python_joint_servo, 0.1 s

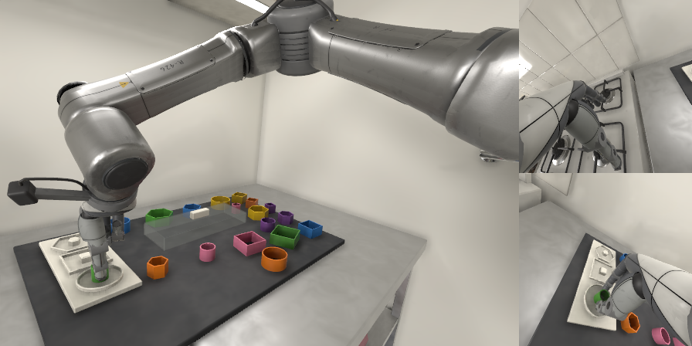R joints 102 63 -112 102 -113 67 -73, 639 -297 50, 0 1 -100, 77 -64 -1, 10, tips 15 32 134, 16 68 135, 7 49 68, -11 47 60. L joints 86 35 -57 105 58 -100 79, 674 0 254, 0 0 -100, -100 0 0, 104, tips 9 10 133, 25 -112 135, 7 -113 135, -11 -113 131. Torso joints 669. Base. Camera 291 8 320, 27 -93 -23, -95 -30 9
right.servo_j([1.776, 1.106, -1.952, 1.773, -1.980, 1.167, -1.275])
right.gripper.move(0.010)
right.move_thumb(0.015, 0.032, 0.134)
right.move_index(0.016, 0.068, 0.135)
right.move_middle(0.007, 0.049, 0.068)
right.move_ring(-0.011, 0.047, 0.060)
left.servo_j([1.507, 0.609, -0.996, 1.828, 1.013, -1.748, 1.385])
left.gripper.move(0.104)
left.move_thumb(0.009, 0.010, 0.133)
left.move_index(0.025, -0.112, 0.135)
left.move_middle(0.007, -0.113, 0.135)
left.move_ring(-0.011, -0.113, 0.131)
torso.move(0.669)
base.move(0.000, 0.000, 0.000)

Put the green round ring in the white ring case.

right.gripper.move(0.000)
right.move_thumb(0.015, 0.038, 0.133)
right.move_index(0.017, 0.062, 0.134)
